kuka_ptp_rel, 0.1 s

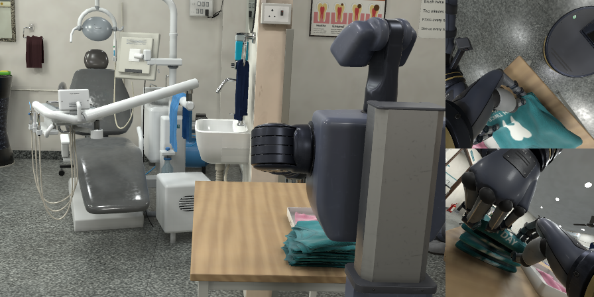R joints 30 30 -37 60 141 -76 -107, 522 -111 83, 7 84 -53, 4 53 85, 34, tips 15 22 124, 21 72 125, 4 71 125, -12 71 121, -28 73 109. L joints 71 -14 -93 68 70 -92 -11, 411 -115 86, 6 70 -71, 6 71 70, 1, tips 13 -36 125, 21 -51 126, 8 -53 127, -13 -47 122, -27 -49 110. Torso joints 638. Base. Camera -1201 388 705, 98 -3 -21, -3 -100 3

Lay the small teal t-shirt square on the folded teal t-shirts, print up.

R: GRIP(26.6)
R: SET_thumb({thumb_x 0.0, thumb_y 1.5, thumb_z 0.0})
R: SET_index({index_x 0.0, index_y -0.9, index_z 0.0})
R: SET_middle({middle_x 0.0, middle_y -1.4, middle_z 0.0})
R: SET_ring({ring_x 0.0, ring_y -1.4, ring_z 0.0})
R: SET_little({little_x 0.0, little_y -1.4, little_z 0.0})
L: GRIP(0.0)
